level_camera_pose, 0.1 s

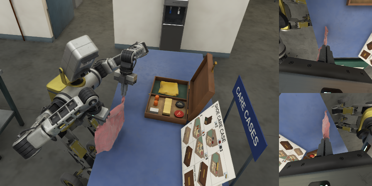R -156 763 650, 10 97 23, -91 0 42, 2. L -61 762 853, -10 97 -22, 91 0 -42, 2. Base. Camera 1037, 2 66 75, 100 -3 0
R461691412510597523409500542002 L485690463490597478591500458002 B500500500

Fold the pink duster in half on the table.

R465698411510597523409500542000 L489698461490597478591500458001
